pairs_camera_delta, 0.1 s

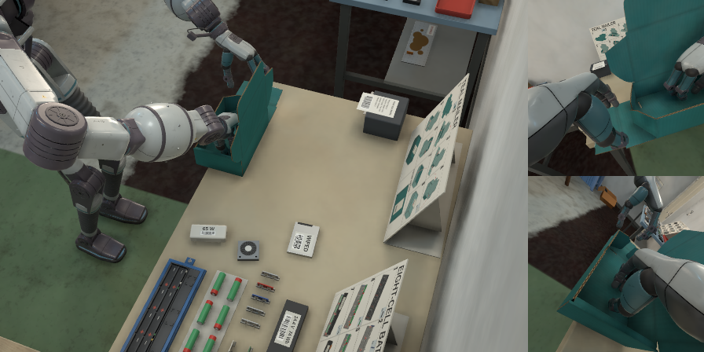R -99 -87 1977, 18 63 76, 34 -76 56, 25, tips 21 34 153, 30 79 154, 6 81 155. L -63 -296 2076, 12 84 53, -93 -9 35, 70, tips 22 -11 154, 30 -96 155, 6 -106 155. Base. Camera 2352, -3 -61 -79

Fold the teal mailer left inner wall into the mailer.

R: position x=+2 y=+2 z=+1 rotation rx=+0.1 ry=+0.0 rz=+0.0 grip=+14 thumb thumb_x=+2 thumb_y=-7 thumb_z=+1 index index_x=+1 index_y=+15 index_z=+3 middle middle_x=+0 middle_y=+0 middle_z=+0 | L: position x=+2 y=+1 z=+0 rotation rx=+0.0 ry=-0.1 rz=+0.1 grip=-13 thumb thumb_x=+0 thumb_y=-9 thumb_z=+0 index index_x=+0 index_y=+0 index_z=+0 middle middle_x=+0 middle_y=+11 middle_z=+0 | base forward=+0 left=+0 turn_left=+0.0
